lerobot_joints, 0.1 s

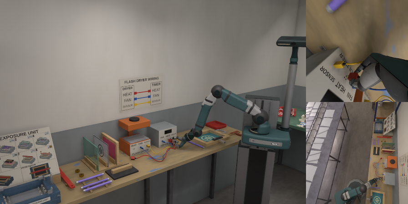R joints 89 56 108 -38 -172, 55 -645 53, -6 -100 2, 12 -3 -99, 8, tips 15 30 124, 15 62 125, 7 45 63. Torso joints 704. Base. Camera 2065 -20 936, -90 -35 -26, -37 93 1
{"j1.pos": 88.7, "j2.pos": 56.1, "j3.pos": 107.8, "j4.pos": -38.4, "j5.pos": -171.7, "grip.pos": 9, "thumb_x.pos": 15.2, "thumb_y.pos": 30.1, "thumb_z.pos": 123.8, "index_x.pos": 15.3, "index_y.pos": 62.3, "index_z.pos": 125.0, "middle_x.pos": 6.9, "middle_y.pos": 44.6, "middle_z.pos": 63.2, "t1.pos": 703.8, "forward.pos": 0.0, "left.pos": 0.0, "turn_left.pos": 0.0}

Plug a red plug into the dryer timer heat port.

{"j1.pos": 88.9, "j2.pos": 56.0, "j3.pos": 106.8, "j4.pos": -36.3, "j5.pos": -171.5, "grip.pos": 0, "thumb_x.pos": 16.4, "thumb_y.pos": 40.5, "thumb_z.pos": 121.1, "index_x.pos": 17.6, "index_y.pos": 51.5, "index_z.pos": 121.1, "middle_x.pos": 6.8, "middle_y.pos": 44.2, "middle_z.pos": 63.5, "t1.pos": 703.8, "forward.pos": 0.0, "left.pos": 0.0, "turn_left.pos": 0.0}
